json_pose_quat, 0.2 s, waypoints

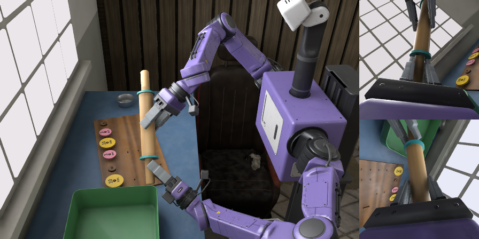R 549 91 1093, 69 26 -68, 46 57 68, 44. L 544 189 1010, 71 -55 44, 0 -63 -77, 26. Base. Camera 525 987 1734, -6 -82 -57, -100 7 0
{"right": {"position": [0.549, 0.091, 1.093], "rotation": [0.289, 0.368, 0.838, 0.280], "gripper": 0.044}, "left": {"position": [0.544, 0.189, 1.010], "rotation": [0.162, -0.346, 0.397, -0.834], "gripper": 0.026}, "base": [0.000, 0.000, 0.000]}

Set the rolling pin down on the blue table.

{"right": {"position": [0.549, 0.090, 1.093], "rotation": [0.288, 0.368, 0.838, 0.281], "gripper": 0.034}, "left": {"position": [0.544, 0.189, 1.012], "rotation": [0.161, -0.347, 0.392, -0.837], "gripper": 0.000}}
